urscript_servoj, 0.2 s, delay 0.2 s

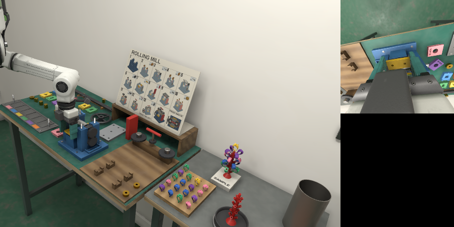R joints -84 74 115 123 -63 -80 127, 604 97 96, 0 0 -100, -14 99 0, 65. Torso joints 565. Base. Camera 179 -851 741, 66 59 -46, 71 -70 12
servoj([-1.4620, 1.2895, 2.0000, 2.1473, -1.0947, -1.3897, 2.2100])
rq_move(78)
set_torso([0.565])
set_base([0.000, 0.000, 0.0000])

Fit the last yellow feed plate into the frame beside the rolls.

servoj([-1.4618, 1.2861, 2.0048, 2.1410, -1.0917, -1.3860, 2.2131])
rq_move(105)
set_base([0.000, 0.000, -0.0003])
